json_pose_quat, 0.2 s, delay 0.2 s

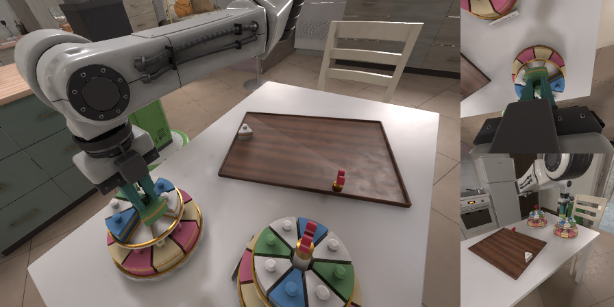R 610 -377 193, 0 0 -100, -4 -100 0, 16. Base. Camera 894 -450 484, -50 56 -66, 80 60 -10
{"arm": {"position": [0.610, -0.377, 0.193], "rotation": [0.002, 1.000, -0.020, 0.000], "gripper": 0.016}, "base": [0.000, 0.000, 0.000]}

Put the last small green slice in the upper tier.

{"arm": {"position": [0.610, -0.375, 0.184], "rotation": [0.002, 1.000, -0.019, 0.000], "gripper": 0.012}}
